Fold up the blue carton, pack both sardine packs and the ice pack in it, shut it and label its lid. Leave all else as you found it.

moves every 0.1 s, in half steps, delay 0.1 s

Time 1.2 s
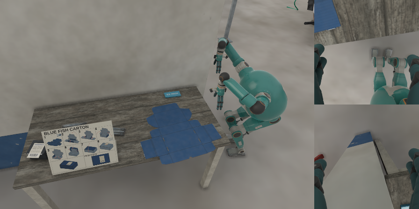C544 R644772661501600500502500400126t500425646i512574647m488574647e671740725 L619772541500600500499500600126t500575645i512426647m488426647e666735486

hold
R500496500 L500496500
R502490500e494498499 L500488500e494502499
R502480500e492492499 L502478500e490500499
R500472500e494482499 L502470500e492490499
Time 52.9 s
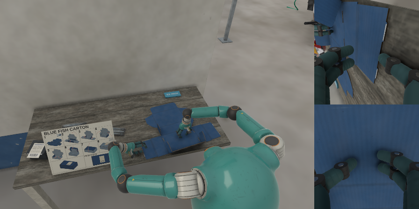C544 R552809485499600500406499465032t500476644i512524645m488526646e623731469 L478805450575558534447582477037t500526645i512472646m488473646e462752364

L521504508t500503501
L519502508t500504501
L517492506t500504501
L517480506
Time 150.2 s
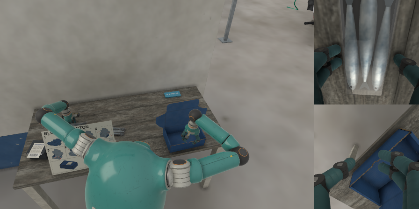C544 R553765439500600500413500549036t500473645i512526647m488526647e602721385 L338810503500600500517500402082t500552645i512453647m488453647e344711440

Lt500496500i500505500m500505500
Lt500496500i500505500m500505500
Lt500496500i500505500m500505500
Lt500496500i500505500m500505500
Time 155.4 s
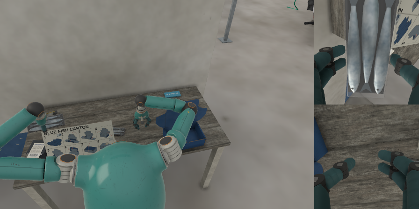C544 R471765469500600500402500479036t500473645i512526647m488526647e542719468 L336723432466586538538550422069t500546645i512459646m488460646e327683338

B499504543
B499503532
B500502520
L502498500
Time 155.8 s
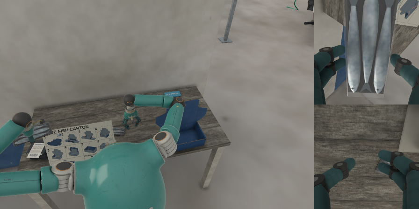C544 R457765469500600500406500467036t500473645i512526647m488526647e530719476 L328723415462586534547550427069t500546645i512459646m488460646e329683324

hold
R500500500
hold
hold
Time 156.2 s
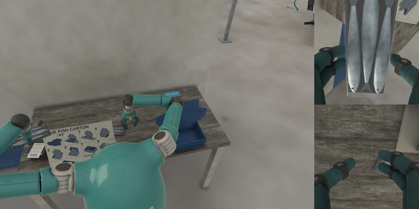C544 R457765470500600500406500467036t500473645i512526647m488526647e530719476 L328723415462586534547550427069t500546645i512459646m488460646e329683324

hold
hold
R497494529500522500500t500496500i500504500m500504500
R493488557500544500500t500487500i500512500m500512500
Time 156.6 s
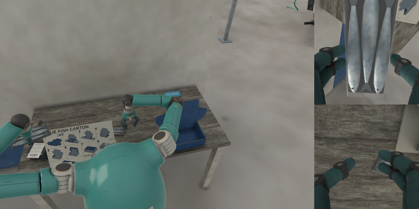C544 R456764474500600500403500477039t500471645i512528647m488528647e529718476 L328723415462586534547550427069t500546645i512459646m488460646e329683324

R490484570500552500500t500479500i500520500m500520500
R490484570500552500500t500474500i500526500m500526500
R492486567500552500500t500479500i500522500m500522500
R492486567502552500500
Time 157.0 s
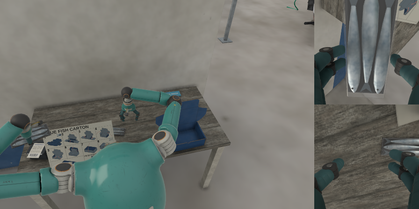C544 R454761487500600499401500512087t500447646i512551647m488551647e526717477 L328723415462586534547550427069t500546645i512459646m488460646e329683324

R490488566502550500500
R487490560502550500500
R477500547500552500500
R467510530500552500500
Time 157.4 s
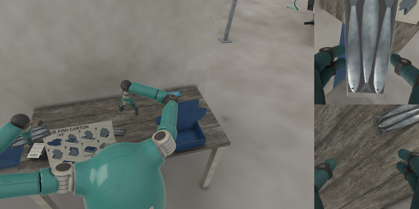C544 R451760500500600499413500549098t500442646i512557647m488557647e520716478 L328723415462586534547550427069t500546645i512459646m488460646e329683324

R459522511502550500500
R451530496502550500500
R444538488502552500500
R442540485502552500500e452516500
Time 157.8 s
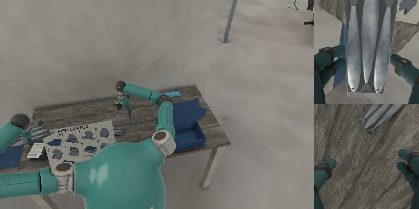C544 R439767500501600500442501581098t500442646i512557647m488557647e510719479 L328723415462586534547550427069t500546645i512459646m488460646e329683324

R442540485502552502500
R442538485500552502500
R444538484500552500500
R444540484500550500500
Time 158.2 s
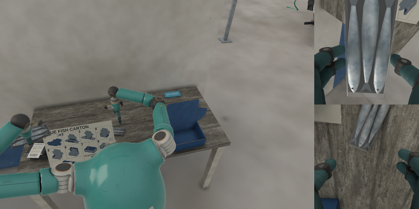C544 R428775497500600499473501596098t500442646i512557647m488557647e498724478 L328723415462586534547550427069t500546645i512459646m488460646e329683324

R444548486502550502500
R448562488502548500500
R465580492500532500500
R483592496500516502500
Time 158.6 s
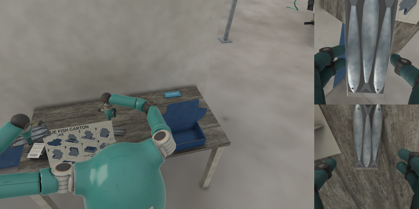C544 R417788494501600499505500600098t500442646i512557647m488557647e488731474 L328723415462586534547550427069t500546645i512459646m488460646e329683324

R498562498
hold
R500500500
hold
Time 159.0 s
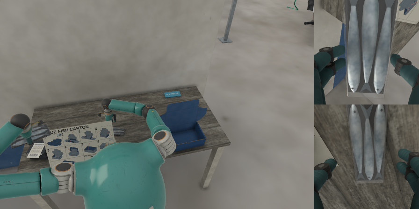C544 R417796494500600500508500600098t500442646i512557647m488557647e488735473 L328723415462586534547550427069t500546645i512459646m488460646e329683324

R498502500
R496512504
R493526507
R493534507
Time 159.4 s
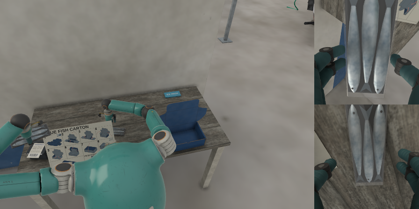C544 R416799495499600500507500600098t500442646i512557647m488557647e486737472 L328723415462586534547550427069t500546645i512459646m488460646e329683324

R493534507
R495532505e487506493
R498530500e491506495
R500528500e495510495
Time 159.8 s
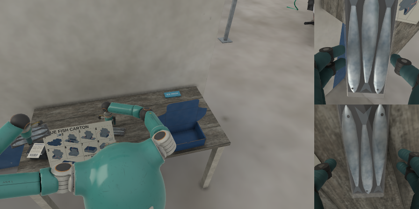C544 R414806496500600500507500600098t500442646i512557647m488557647e484738471 L328723415462586534547550427069t500546645i512459646m488460646e329683324

R502530500e495514495
R500518500e498508498
Re498504500
hold
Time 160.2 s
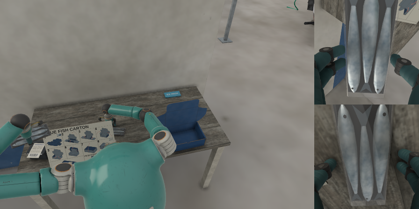C544 R414809496499600500507500600099t500442646i512557647m488557647e483740470 L328723415462586534547550427069t500546645i512459646m488460646e329683324

hold
R502502500t500506500i500496500m500496500
R502500500
R500498500
Ri500495500m500495500
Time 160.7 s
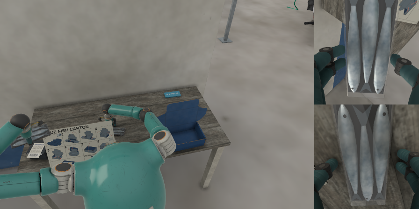C544 R415809496500600500507500600092t500446646i512555647m488555647e484740470 L328723415462586534547550427069t500546645i512459646m488460646e329683324

Ri500495500m500495500
Rt500496500i500495500
Ri500495500m500495500
Ri500495500m500495500
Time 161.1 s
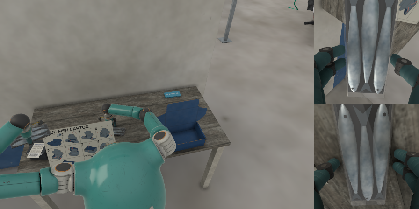C544 R414809496499600500507500600088t500445646i512550647m488550647e484740470 L328723415462586534547550427069t500546645i512459646m488460646e329683324

Ri500495500m500495500
Ri500495500m500495500
Ri500495500m500495500
Ri500495500m500495500
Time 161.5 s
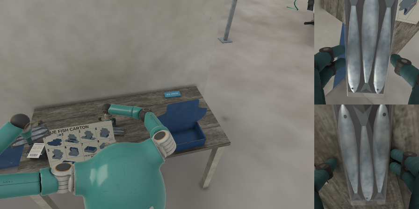C544 R414809496499600500507500600084t500443646i512544647m488544647e484740470 L328723415462586534547550427069t500546645i512459646m488460646e329683324

Ri500495500m500495500
Ri500495500m500495500
Ri500495500m500495500
Ri500495500m500495500
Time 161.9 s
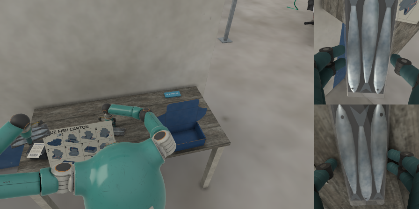C544 R414809496499600500507500600079t500443646i512539647m488539647e484740470 L328723415462586534547550427069t500546645i512459646m488460646e329683324

Ri500495500m500495500
Ri500495500m500495500
R502490500i500495500m500495500
R502472500i500495500m500495500
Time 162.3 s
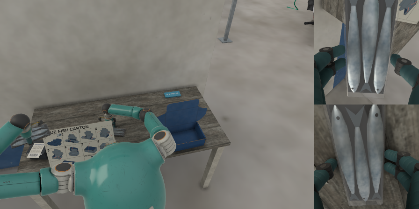C544 R415808496500600500507500600075t500443646i512534647m488535647e484740470 L328723415462586534547550427069t500546645i512459646m488460646e329683324

R500436500i500495500m500495500
R498408500i500495500m500495500
R500394500502500500500i500495500m500494500
R502394500502500502500i500494500m500494500
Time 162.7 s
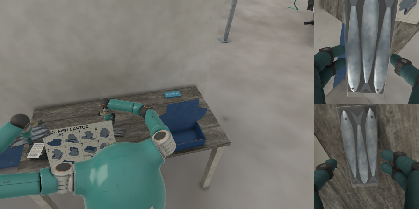C544 R415790496499600501507499600069t500443646i512529647m488529647e486732473 L328723415462586534547550427069t500546645i512459646m488460646e329683324

R514396498507502505500i500494500m500494500e528450519
R526398497511502507500i500495500m500494500e547450521
R538400498513502509500i500494500m500494500
R546406497511504511500i500494500m500494500
